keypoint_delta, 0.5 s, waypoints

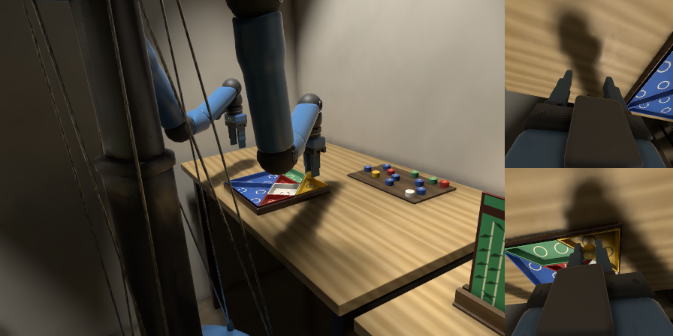R 163 421 1131, 0 100 0, 45 0 -89, 25. L -95 376 1414, 0 100 0, 52 0 -85, 60. Base. Camera 485, -3 33 94, 100 9 0

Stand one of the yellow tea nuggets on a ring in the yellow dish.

R500518500502500496498500504 L500500500 B500500500
